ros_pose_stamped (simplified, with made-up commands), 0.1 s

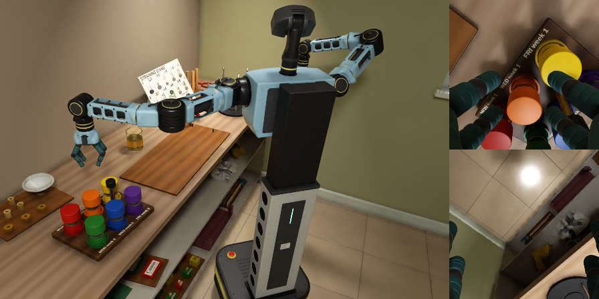R 393 -264 285, 0 0 -100, 0 100 0, 112, tips 19 -66 131, 19 66 131, -19 66 131, -19 -66 131. L 52 751 208, 0 0 -100, -15 -99 0, 39, tips 19 28 131, 19 -27 131, -19 -28 131, -19 28 131. Base. Camera -1105 650 927, 81 -29 -51, -30 -95 6
right_pose: {position: {x: 0.3930, y: -0.2639, z: 0.2845}, orientation: {x: 0.000, y: -1.000, z: 0.000, w: 0.000}}
right_gripper: {position: 0.1117}
right_thumb: {thumb_x: 0.0186, thumb_y: -0.0659, thumb_z: 0.1312}
right_index: {index_x: 0.0186, index_y: 0.0657, index_z: 0.1312}
right_middle: {middle_x: -0.0186, middle_y: 0.0657, middle_z: 0.1312}
right_ring: {ring_x: -0.0186, ring_y: -0.0657, ring_z: 0.1312}
left_pose: {position: {x: 0.0521, y: 0.7507, z: 0.2075}, orientation: {x: 0.997, y: -0.078, z: -0.001, w: 0.000}}
left_gripper: {position: 0.0391}
left_thumb: {thumb_x: 0.0185, thumb_y: 0.0278, thumb_z: 0.1314}
left_index: {index_x: 0.0186, index_y: -0.0275, index_z: 0.1310}
left_middle: {middle_x: -0.0186, middle_y: -0.0280, middle_z: 0.1311}
left_ring: {ring_x: -0.0186, ring_y: 0.0276, ring_z: 0.1308}
base: {forward: 0.0000, left: 0.0000, turn_left: 0.000}

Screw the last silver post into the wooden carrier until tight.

right_pose: {position: {x: 0.3939, y: -0.2630, z: 0.2844}, orientation: {x: 0.000, y: -1.000, z: 0.000, w: 0.001}}
left_pose: {position: {x: 0.0554, y: 0.7490, z: 0.2066}, orientation: {x: 0.997, y: -0.078, z: -0.001, w: 0.001}}
left_gripper: {position: 0.0386}
left_thumb: {thumb_x: 0.0185, thumb_y: 0.0280, thumb_z: 0.1315}
left_index: {index_x: 0.0186, index_y: -0.0279, index_z: 0.1313}
left_middle: {middle_x: -0.0186, middle_y: -0.0285, middle_z: 0.1311}
left_ring: {ring_x: -0.0186, ring_y: 0.0283, ring_z: 0.1311}
base: {forward: -0.0001, left: -0.0001, turn_left: 0.000}
